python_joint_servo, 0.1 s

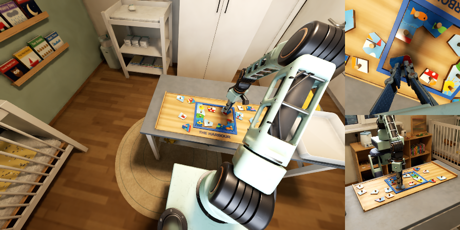R joints 21 51 11 92 -13 38 -44, 558 -117 43, 0 1 -100, -65 76 0, 11. Torso joints 363. Base. Camera -10 149 727, 54 11 -83, 20 -98 0
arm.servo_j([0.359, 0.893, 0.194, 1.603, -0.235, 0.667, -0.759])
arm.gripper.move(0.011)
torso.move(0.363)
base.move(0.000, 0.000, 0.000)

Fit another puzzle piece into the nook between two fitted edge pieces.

arm.servo_j([0.358, 0.842, 0.190, 1.636, -0.215, 0.682, -0.723])
arm.gripper.move(0.000)
